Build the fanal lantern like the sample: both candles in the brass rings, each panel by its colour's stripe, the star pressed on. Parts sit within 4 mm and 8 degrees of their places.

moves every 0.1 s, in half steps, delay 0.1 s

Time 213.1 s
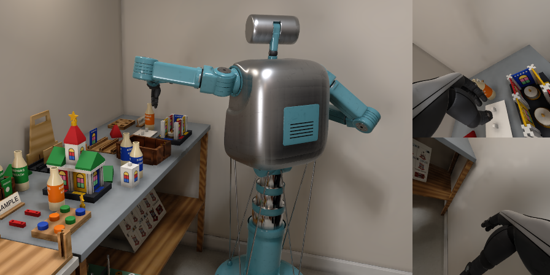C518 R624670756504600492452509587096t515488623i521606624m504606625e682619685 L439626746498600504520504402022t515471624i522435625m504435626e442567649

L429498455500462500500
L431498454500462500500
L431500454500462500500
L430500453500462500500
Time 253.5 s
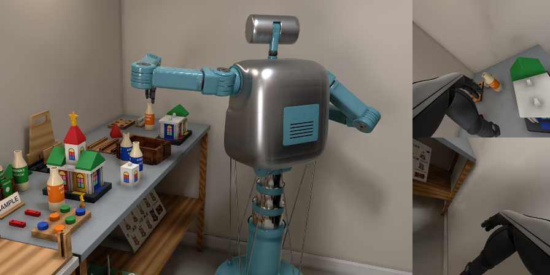C518 R624670756504600492452509587096t515488623i521606624m504606625e682619685 L435615732497600505535506406073t516497625i521410626m504410625e442572632

L460500433502464501500
L464500430502464501500
L467502426502464501500
L470502423501464503500
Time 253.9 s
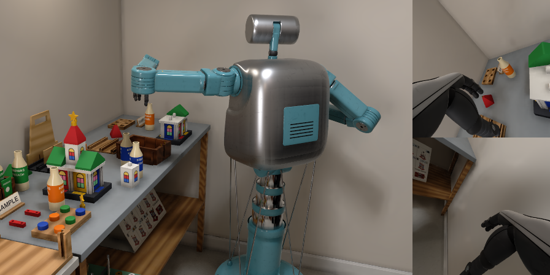C518 R624670756504600492452509587096t515488623i521606624m504606625e682619685 L427615719496600506556508417073t516497625i521410626m504410626e444574622

L475500423501464503500
L476500419501464503500
L477500415502464501500
Re500500500 L479500410500464500500e533520444
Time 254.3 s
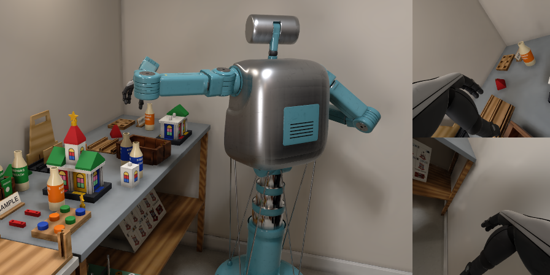C518 R624670756504600492452509587096t515488623i521606624m504606625e682619685 L421615702492600506576510435073t516497625i521410626m504410625e449576610

L481500406499464502500
L480502401501464503500
L479506403499470502500
L482506413499476502500
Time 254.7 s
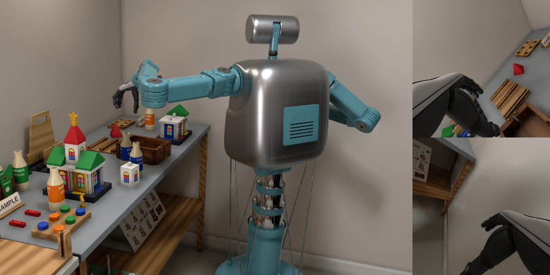C518 R624670756504600492452509587096t515488623i521606624m504606625e682619685 L416616679490599505591512461073t516497625i521410626m504410625e460581594

L485508429499484502500
L489510443
L491512461
L495512477e516510485
